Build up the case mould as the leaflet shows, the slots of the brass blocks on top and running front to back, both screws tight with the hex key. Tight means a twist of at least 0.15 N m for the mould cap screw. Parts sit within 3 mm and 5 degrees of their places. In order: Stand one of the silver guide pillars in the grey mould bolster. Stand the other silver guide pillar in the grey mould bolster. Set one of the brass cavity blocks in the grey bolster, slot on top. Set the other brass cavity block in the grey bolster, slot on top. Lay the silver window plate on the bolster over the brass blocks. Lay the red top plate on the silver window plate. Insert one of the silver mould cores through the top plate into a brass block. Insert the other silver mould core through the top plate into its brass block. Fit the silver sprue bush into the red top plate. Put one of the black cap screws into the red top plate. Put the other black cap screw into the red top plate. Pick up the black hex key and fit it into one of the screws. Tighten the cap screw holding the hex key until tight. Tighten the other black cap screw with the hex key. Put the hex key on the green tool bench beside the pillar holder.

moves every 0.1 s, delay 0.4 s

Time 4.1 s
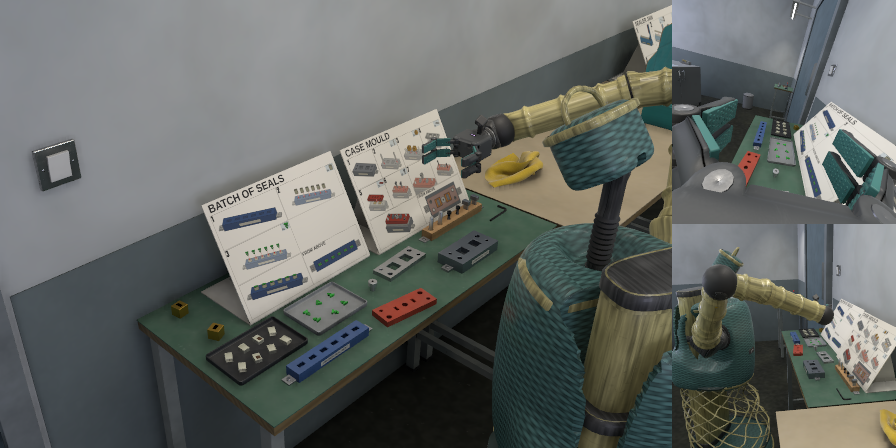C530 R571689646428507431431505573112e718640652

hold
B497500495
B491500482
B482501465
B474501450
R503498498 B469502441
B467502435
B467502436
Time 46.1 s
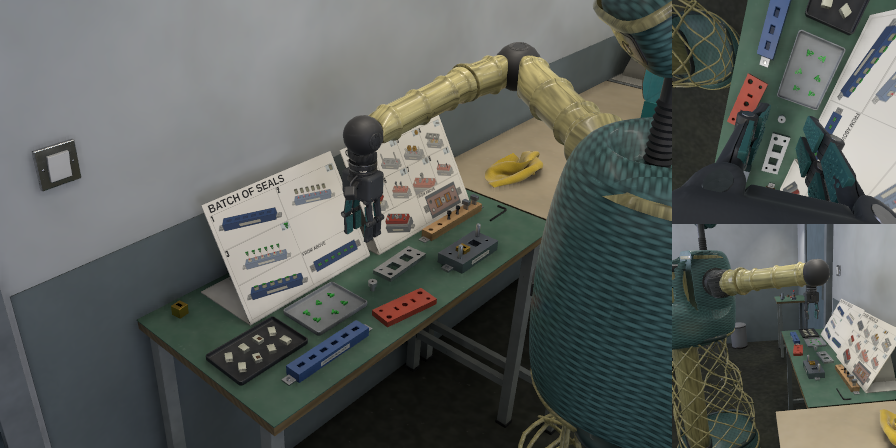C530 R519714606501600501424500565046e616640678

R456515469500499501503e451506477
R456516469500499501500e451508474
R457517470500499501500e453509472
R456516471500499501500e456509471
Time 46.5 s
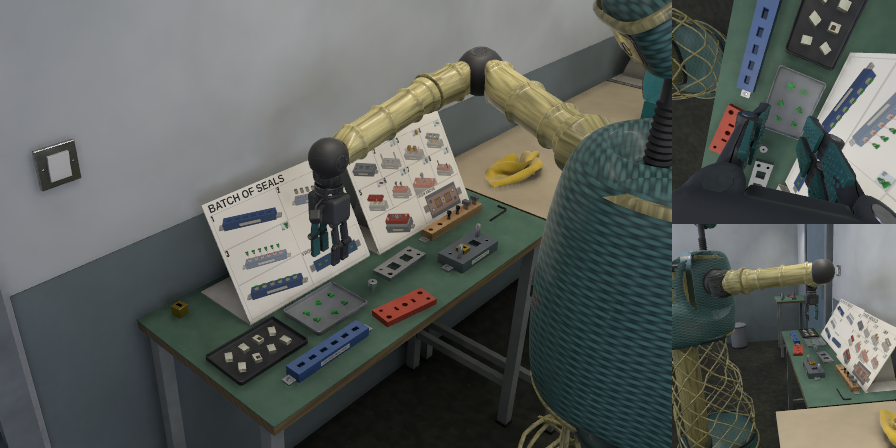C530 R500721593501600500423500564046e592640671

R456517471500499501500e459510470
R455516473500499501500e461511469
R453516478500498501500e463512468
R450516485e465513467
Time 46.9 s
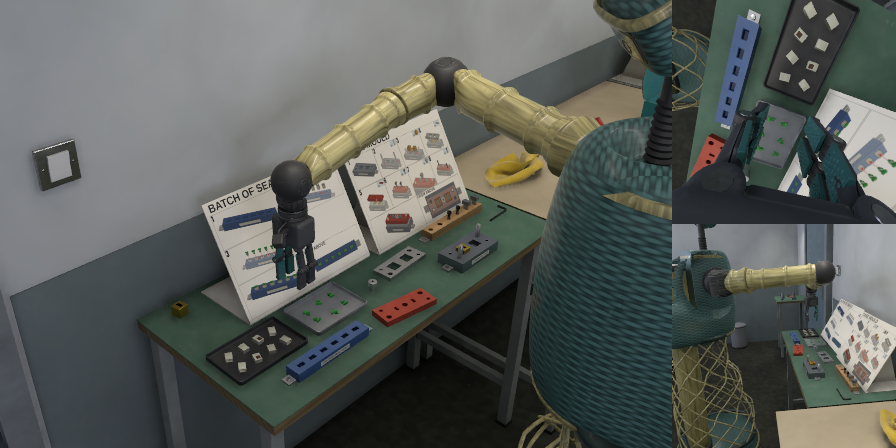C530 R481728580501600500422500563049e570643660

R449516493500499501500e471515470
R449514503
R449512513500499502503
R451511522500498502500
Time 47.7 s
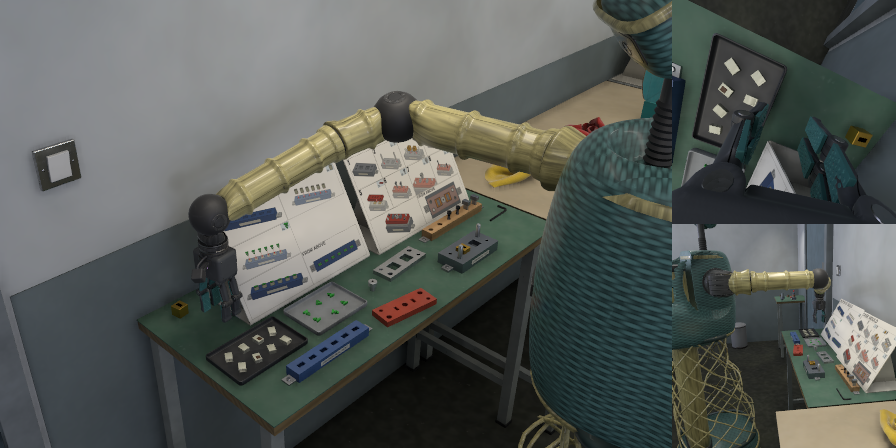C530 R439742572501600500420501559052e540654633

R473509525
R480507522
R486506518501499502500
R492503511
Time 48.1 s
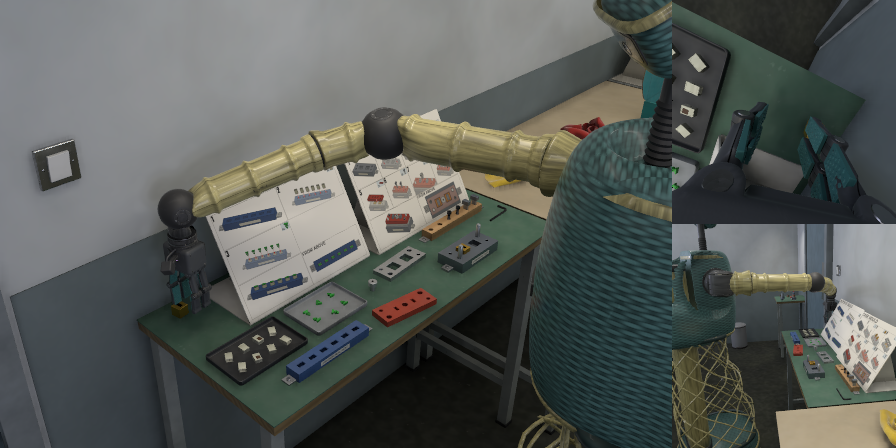C530 R421746585501600499419502558052e533660622

R497500505
hold
hold
R500506501500500500497
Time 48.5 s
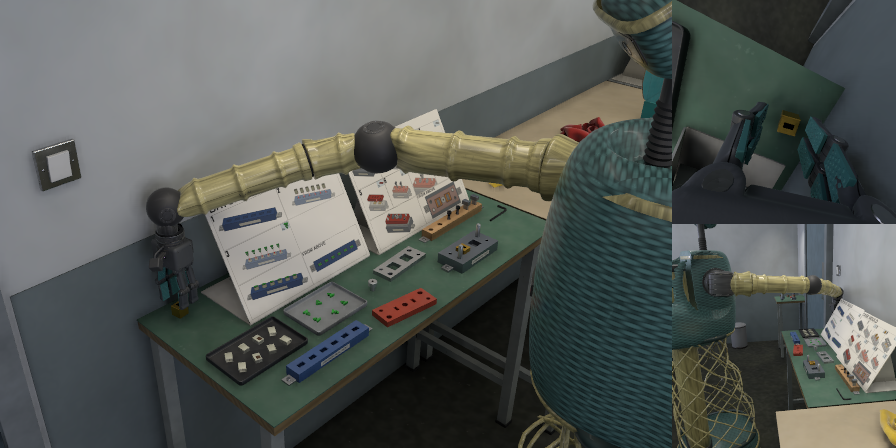C530 R413749593500600499418501557052e529665614

R499513502500500500496
R499515502
R500512501
R501508500
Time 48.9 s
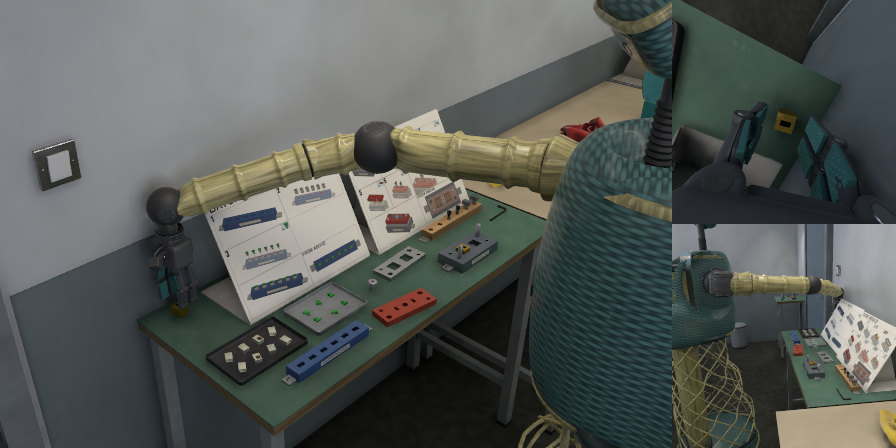C530 R413749594500600500418500557052e528665614

R500505501
hold
R500500500
R500499500500500500460
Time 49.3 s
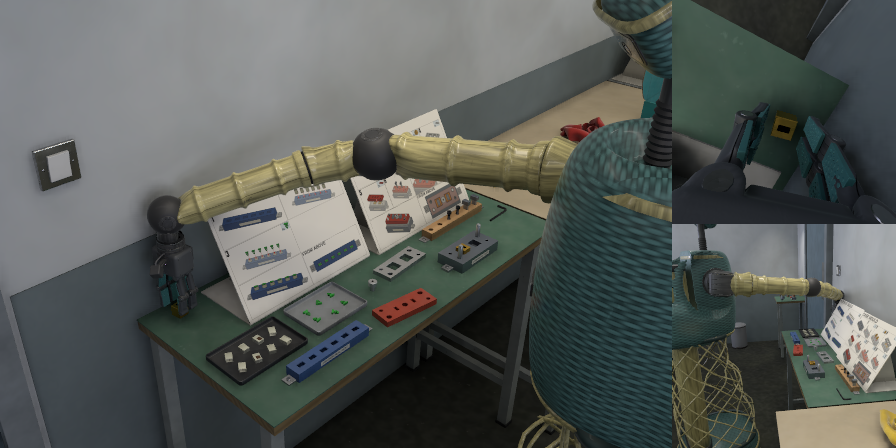C530 R412755595500600500418500557048e528668612

R500499500500500500460
R500500499500500500460
R500500500500500500464
hold
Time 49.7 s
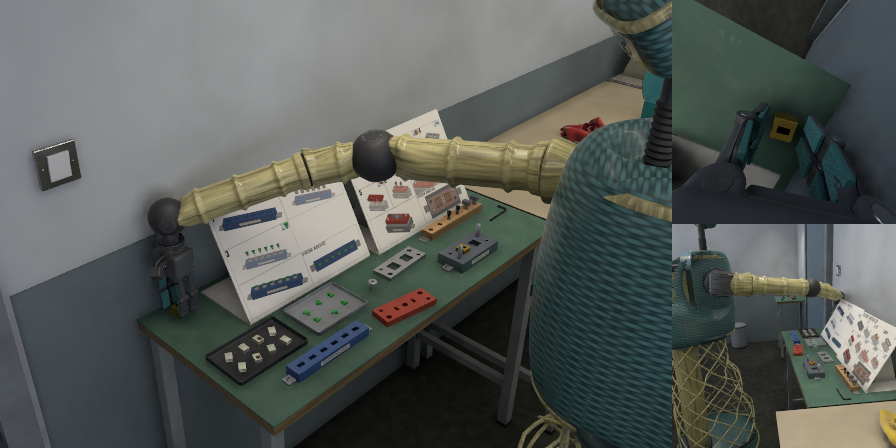C530 R412756595500600500418500557048e528669612

hold
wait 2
R501495500
R502489498
R509481489
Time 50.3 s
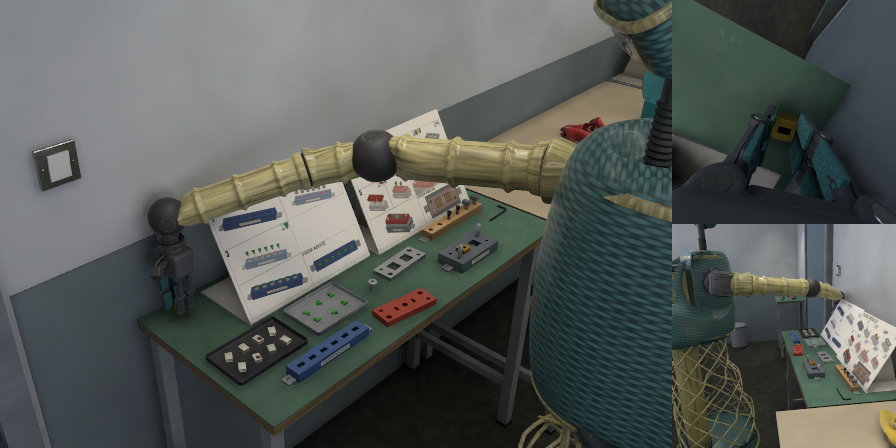C530 R412756595500600500418500557028e528669612

R518476479500501500500
R528477473
R536481469500501499500e516483527
R541487469e518488527
R543489469499501499500
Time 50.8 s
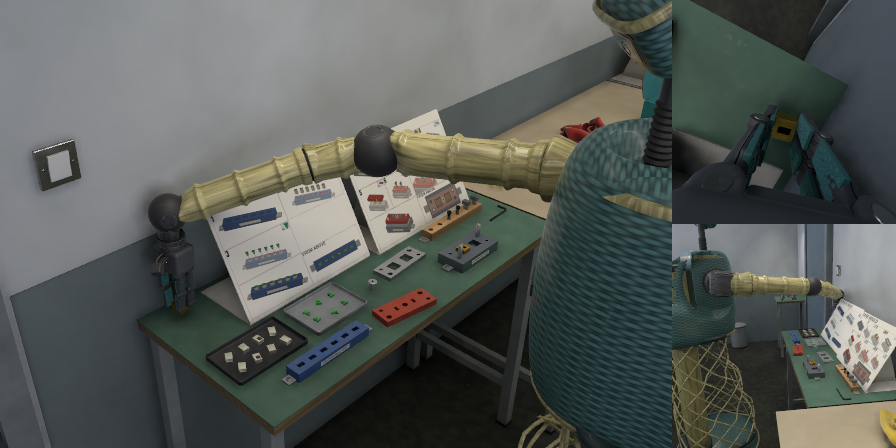C530 R414752593500600500418500557028e529666615

R545491471
R547491475500501499500
R550492483
R552493492499501499500
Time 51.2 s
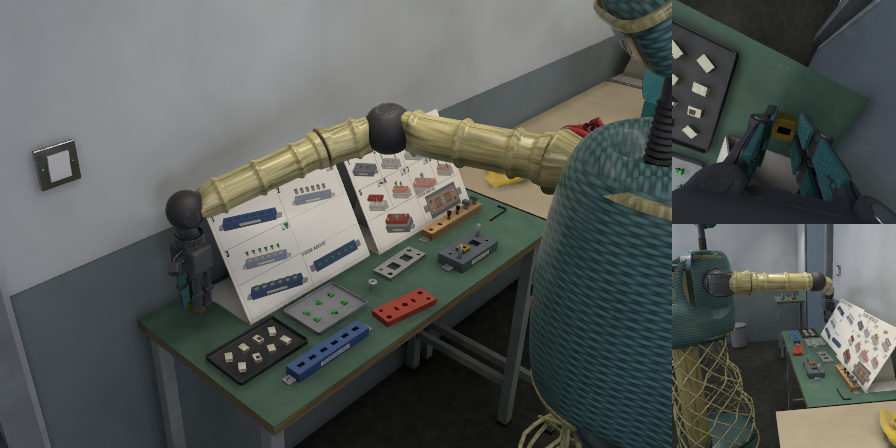C530 R428744580499600501419499559028e536658627

R552494504499502499500
R552497513e534496533
R549498521e536499533
R547499526500501498500
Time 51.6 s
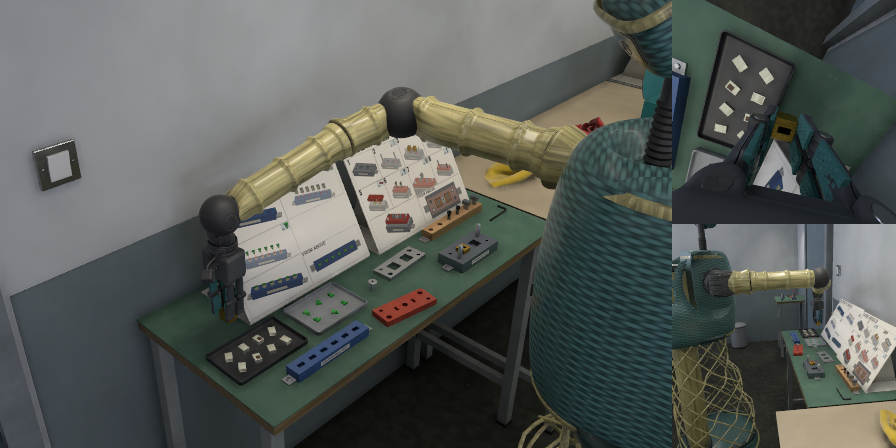C530 R449741570499600501420498560028e544652637

R545498529
R546501531500501499500
R544499532500501500500
R544500532500501499500e547501527
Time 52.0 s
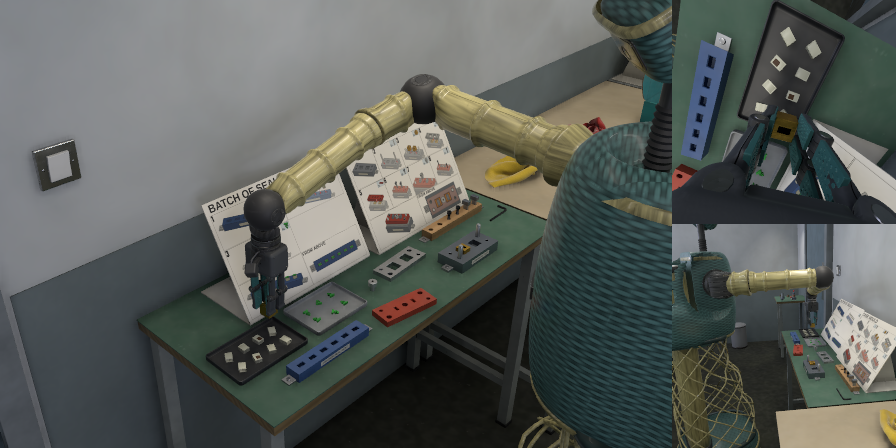C530 R471739575499600501421499561028e559650651

R544499531500501499500e550503526
R544499531500501499500
R544499531500501500500
R545500532500501499500
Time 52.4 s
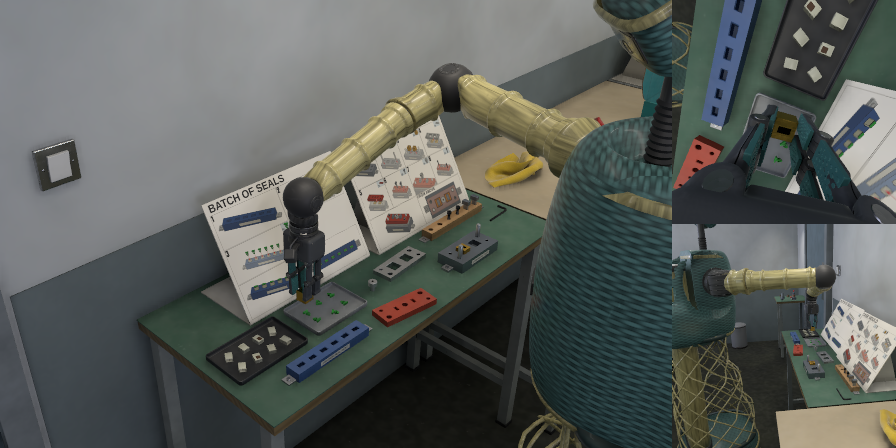C530 R491739588499600500422499562028e577648664

R545499532500501499500
R544499531e558504514
R544499531500501499500e559506511
R544500531501502499500e559507508
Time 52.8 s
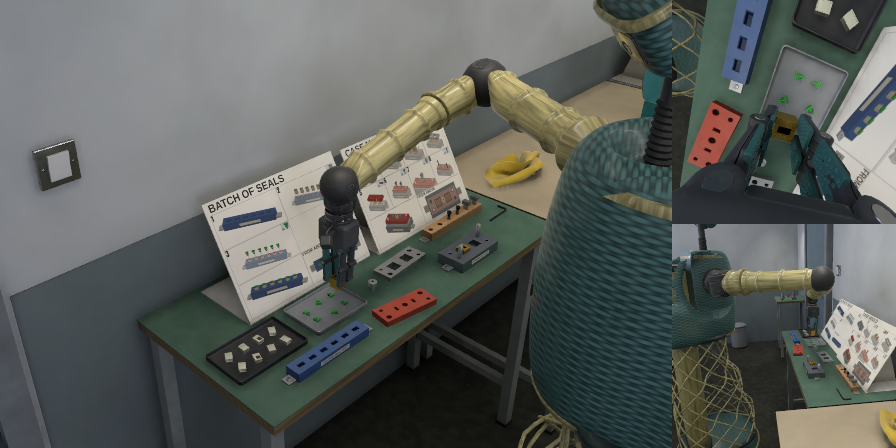C530 R510739601499600500423499564028e600648675

R544499531e561506505
R544499531500501500500
R544499531500501500500
R544500531
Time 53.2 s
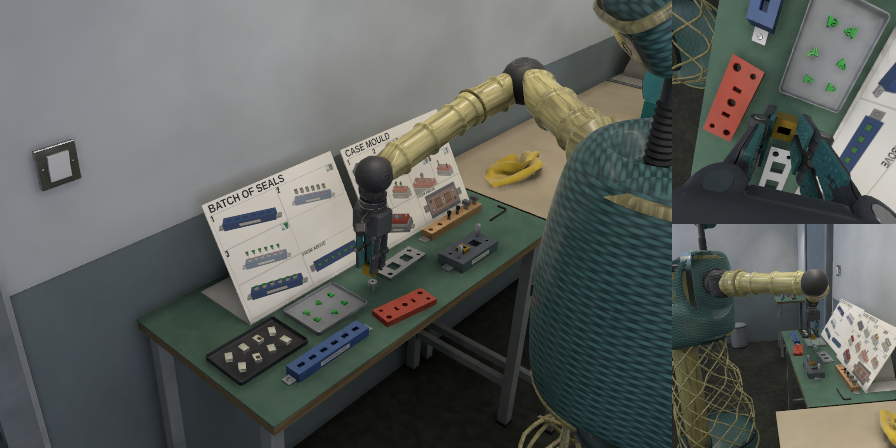C530 R529739615499600500424500565028e625650681

R544500531500501499500
R544499531
R544499531501501499500
R544499531
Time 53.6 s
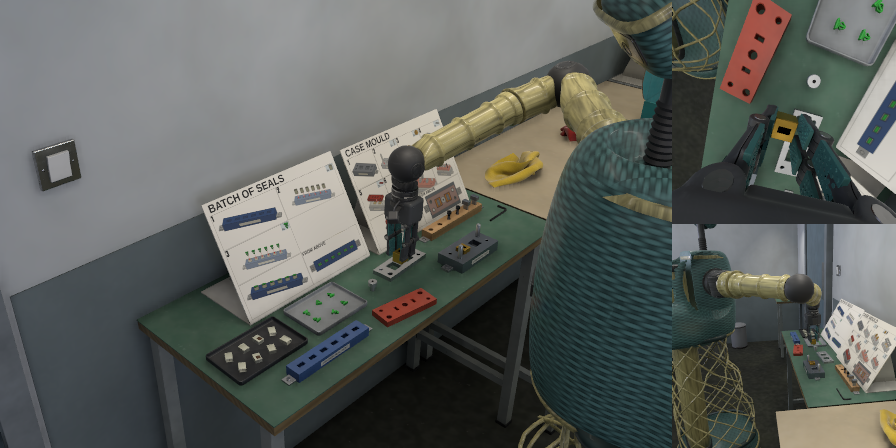C530 R549739629499600500425499566028e653652681

R544499531500501500500
R544500531500502500500e554506476
R544500530e549504475
R542501529501501499500e546508474
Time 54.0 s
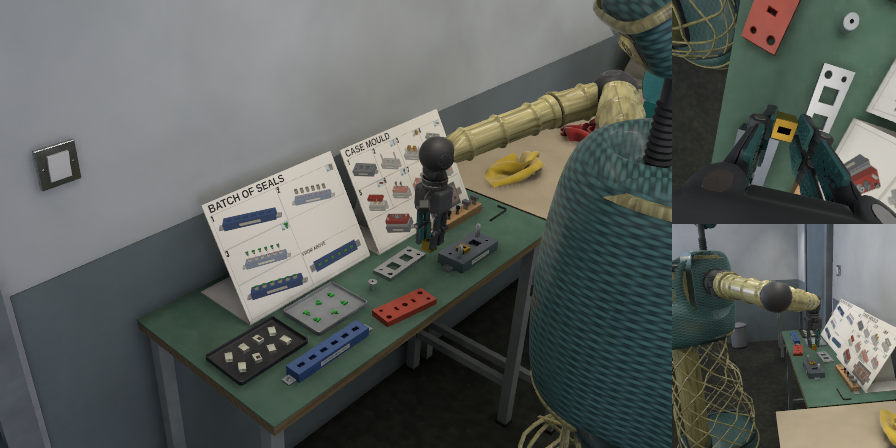C530 R568739642499600500426499567028e681657676

R535506525e536507478
R526511519
R515516511500501499500
R506517505
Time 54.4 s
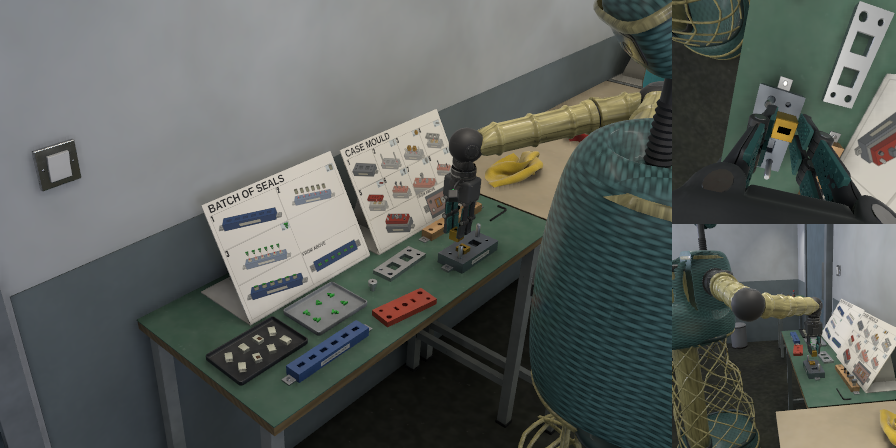C530 R587739656499600500427499568028e706660665

R501511501
hold
hold
hold
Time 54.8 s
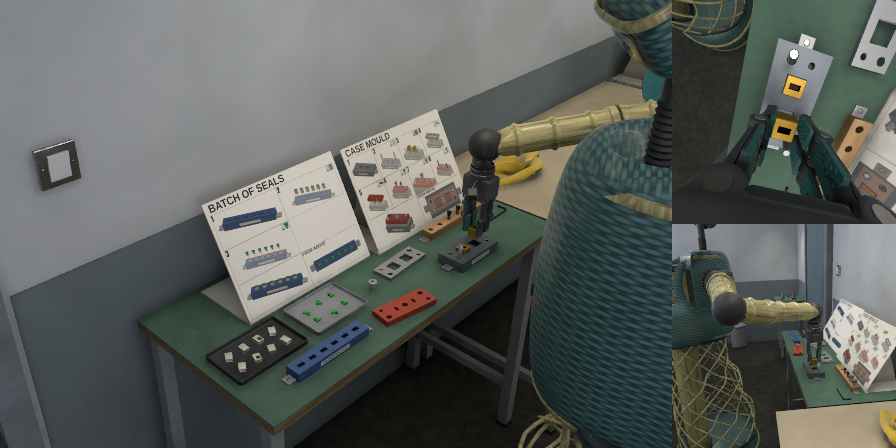C530 R599744664499600500428500569028e717662658

hold
R498499499
hold
hold
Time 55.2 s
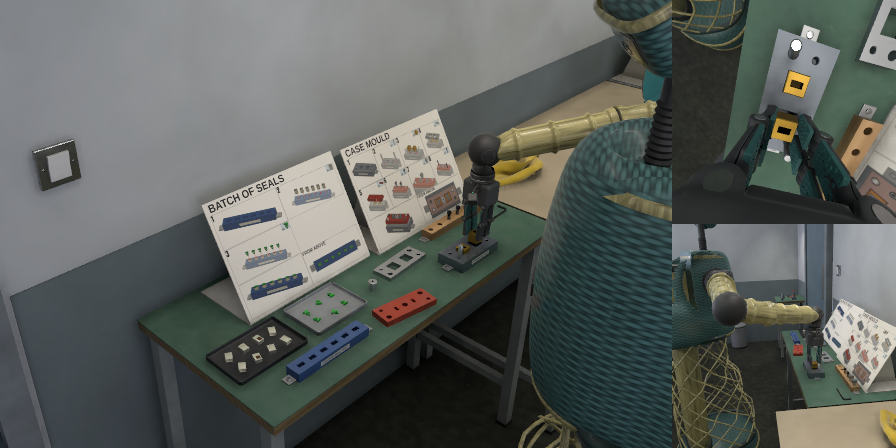C530 R599747665500600500428500569028e717662658

hold
R501500500
R501502500
R500504499500500501500
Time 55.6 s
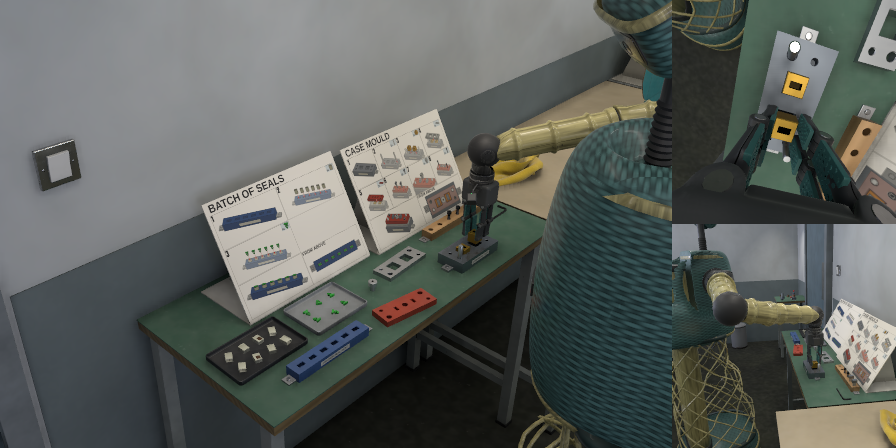C530 R599747665500600500428500569028e716662658

R500505499
R500505499
R500505499
R500505499
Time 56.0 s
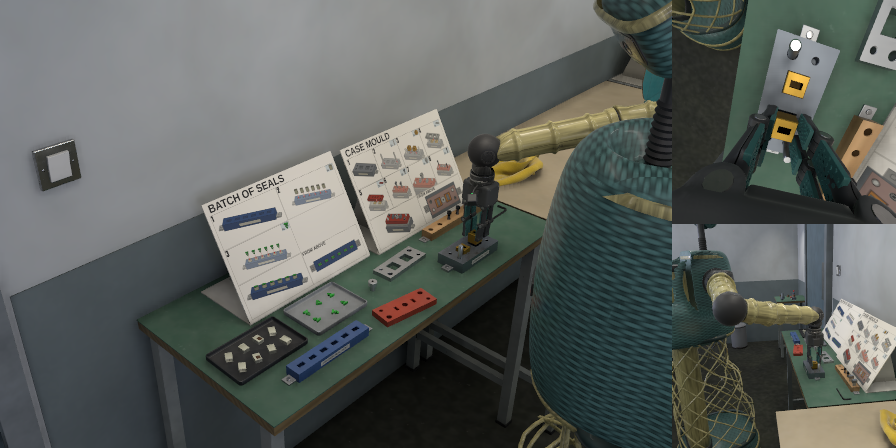C530 R599748665499600500428500569028e716662658

R500504499
R500504499
R499503499
hold
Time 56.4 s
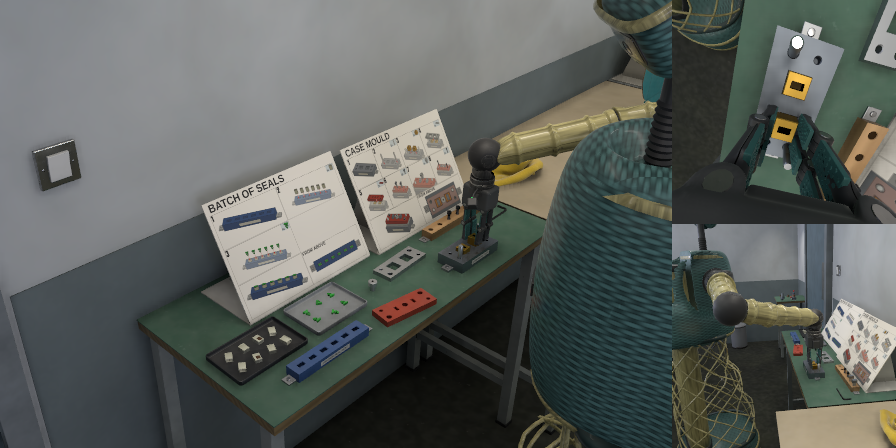C530 R599751665499600500428499569028e716662658

hold
R500499499500500500512
hold
R499498499
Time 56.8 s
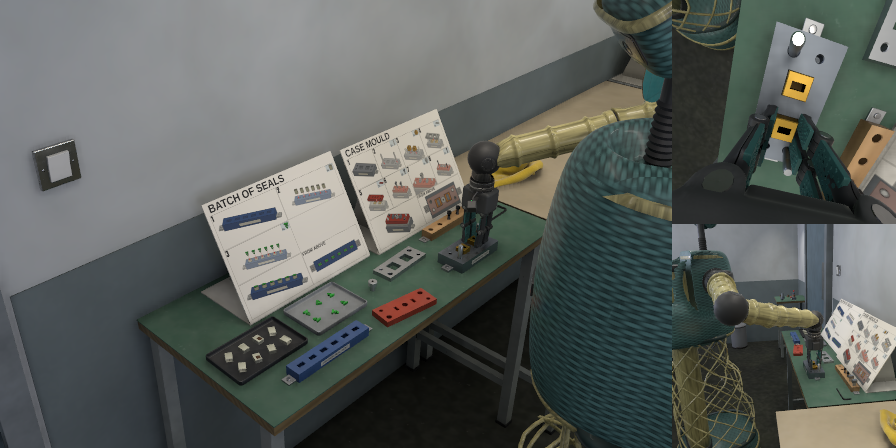C530 R599753665499600500428499569028e715662659

hold
hold
hold
hold
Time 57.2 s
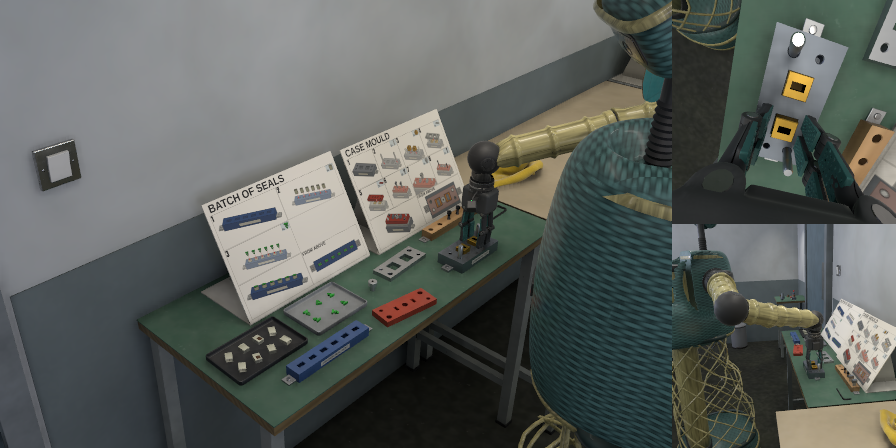C530 R599752665499600500428499569040e715662659

hold
R501500500
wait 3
R500494499
R498487498500500500506
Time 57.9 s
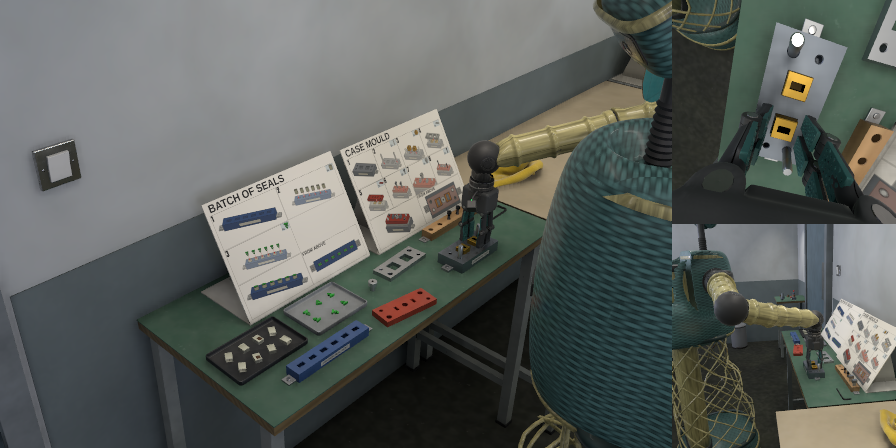C530 R599752665499600500428499569040e715662659

R487481495
R475477492500500500513
R462480488500499500500
R453484484500498500512
R450490483500498499500
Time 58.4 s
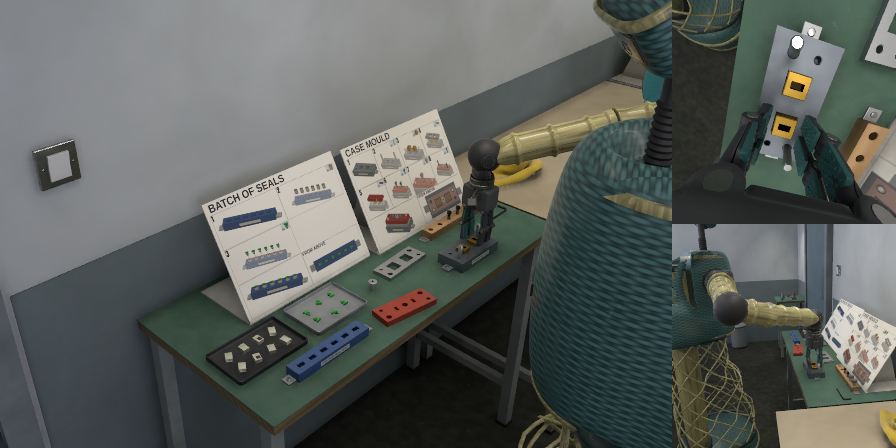C530 R599750664499600500428499569043e716662659

R449496483500498499513
R451502483
R455506484500499500503
R463510487500499501500
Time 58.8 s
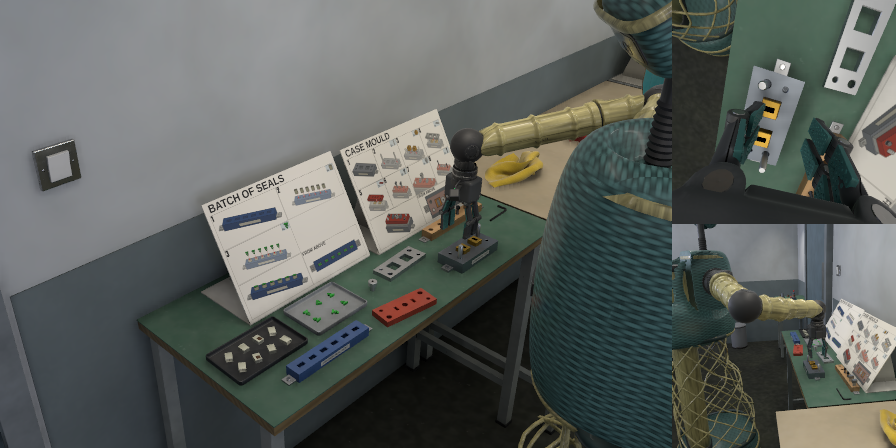C530 R584741660499600500427499568067e702660667

R469513489500498501500
R475517491
R478520492500499500503
R482519493
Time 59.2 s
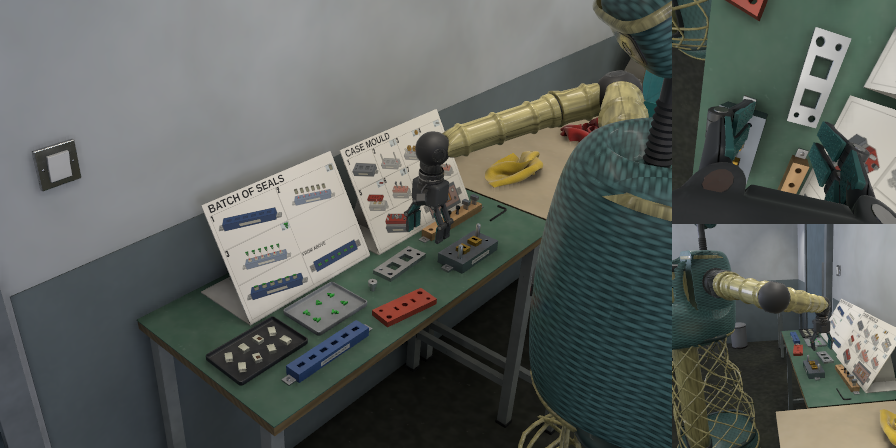C530 R563742653500600500426500567081e677656677

R487515494
R494508498
hold
hold
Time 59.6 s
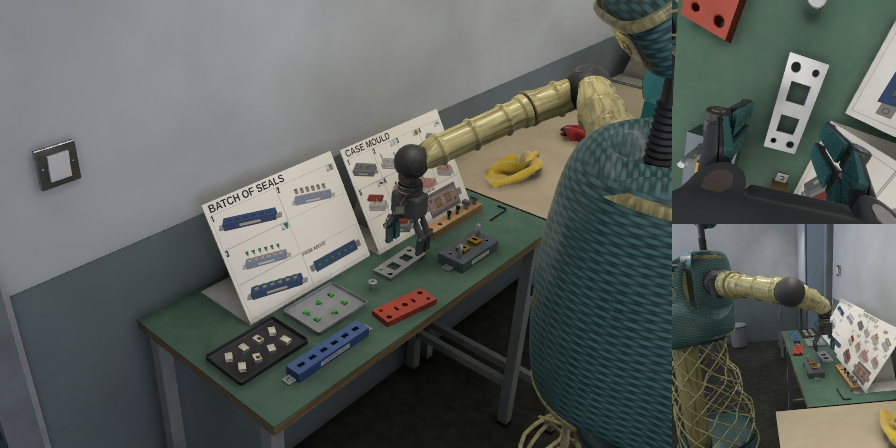C530 R551749649501600500424501565085e660654680

hold
R500506499500500501497
R501512499500500501496
R501514500e498505500
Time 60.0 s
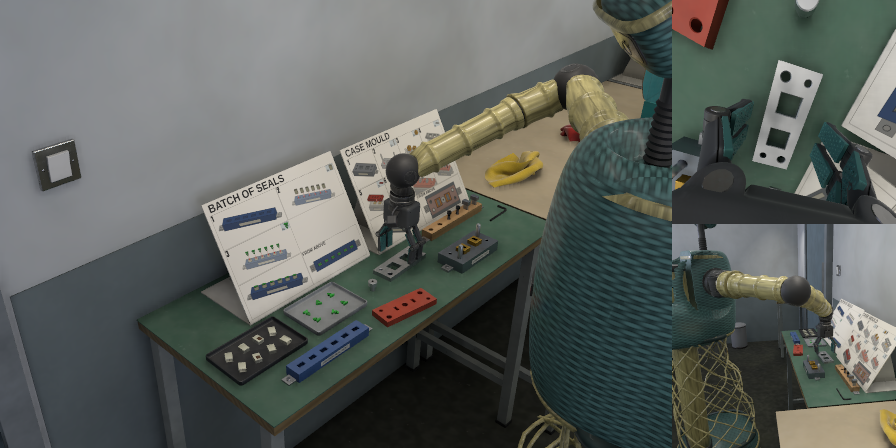C530 R548754648501600500424501565084e655654681

R501512500e497505500
R501508500
R500504499
hold
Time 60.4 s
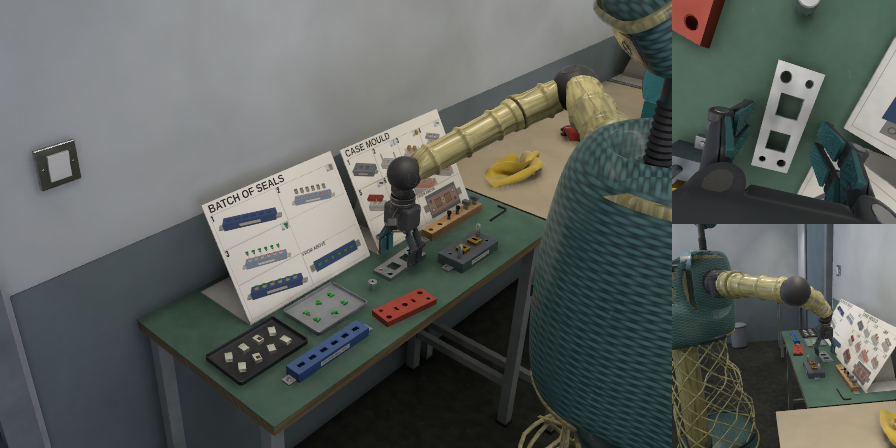C530 R548756648500600500424500565080e655654681

hold
R500500500501500500460
R500499500501500500460
R500499500500500500460
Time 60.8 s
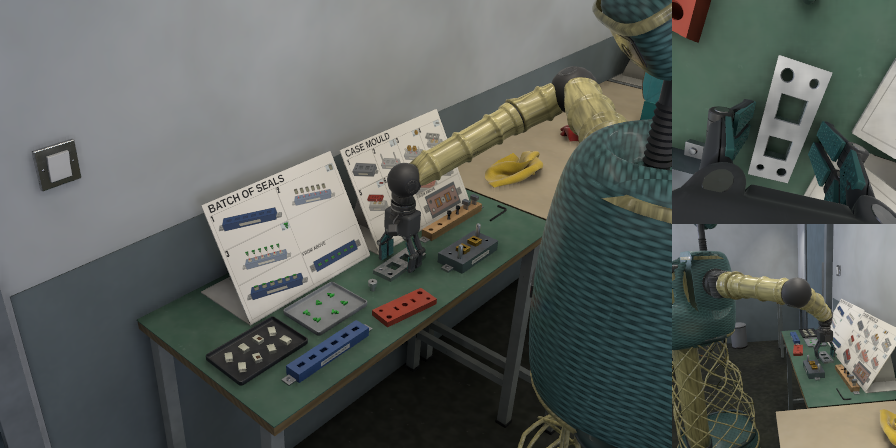C530 R548760648499600500424500565080e654655681

R500499499500500500460
R500500499500500500490
R500500499500500500490
R500500499500500500490
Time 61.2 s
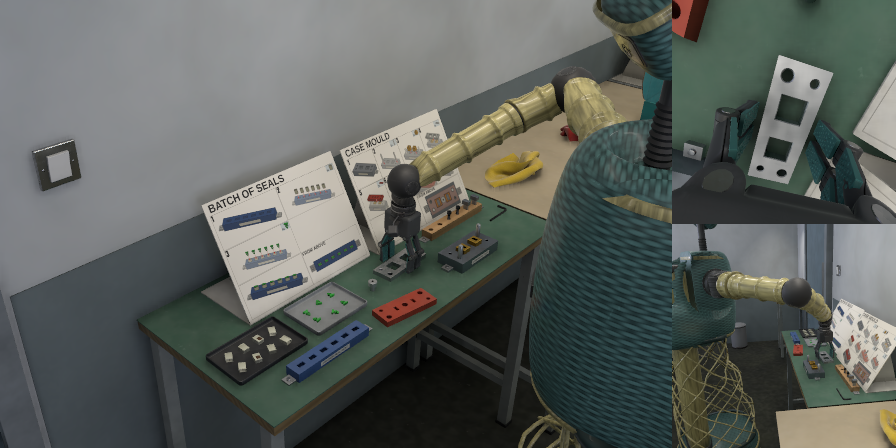C530 R548760648499600500424499565062e654655681

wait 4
R500495500
R501488500
R508474501
R518463503500501500500
R529458506
